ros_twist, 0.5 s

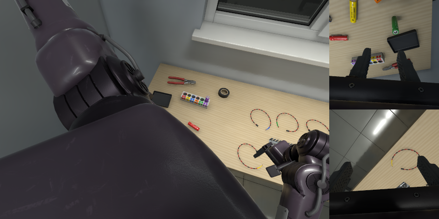R 443 31 245, 0 0 -100, 0 100 0, 110. L 214 465 185, 40 18 -90, -34 94 4, 44. Camera 84 66 814, 24 48 -84, 90 -44 0

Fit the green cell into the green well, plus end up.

right_twist: {linear: {x: 0.000, y: 0.000, z: 0.000}, angular: {x: 0.00, y: 0.00, z: 0.00}}
right_gripper: {position: 0.110}
left_twist: {linear: {x: -0.020, y: 0.045, z: -0.149}, angular: {x: 0.11, y: -0.39, z: 0.31}}
left_gripper: {position: 0.043}
